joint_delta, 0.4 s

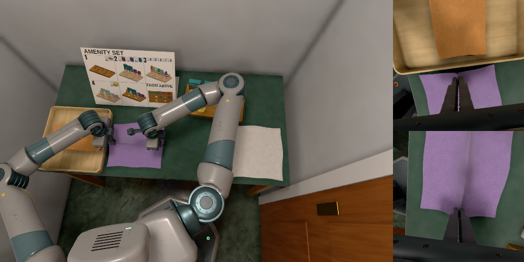R joints 88 48 -99 134 -99 84 30, 434 -208 45, 0 0 -100, 84 -55 0, 4. L joints 82 14 -88 100 -98 91 143, 553 -23 45, 0 0 -100, 84 -54 0, 4. Torso joints 630. Base. Camera 53 -192 1161, 29 -17 -94, -50 -86 0

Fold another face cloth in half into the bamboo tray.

R561504533508586528492499 L542500531506547535507499 B500500500
